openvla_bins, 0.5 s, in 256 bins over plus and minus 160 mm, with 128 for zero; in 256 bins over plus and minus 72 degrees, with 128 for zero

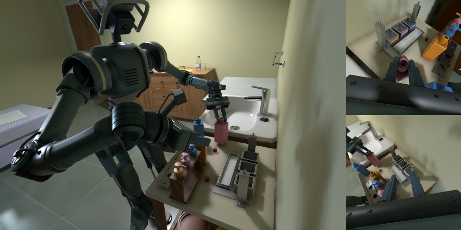R 73 62 475, 76 24 61, 53 31 -79, 30. L 238 22 882, 10 86 -50, -99 10 -2, 23. Base. Camera 546, -8 -91 -42

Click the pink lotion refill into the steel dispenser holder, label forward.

128 128 128 128 128 128 69 141 129 40 127 115 122 33 128 128 128
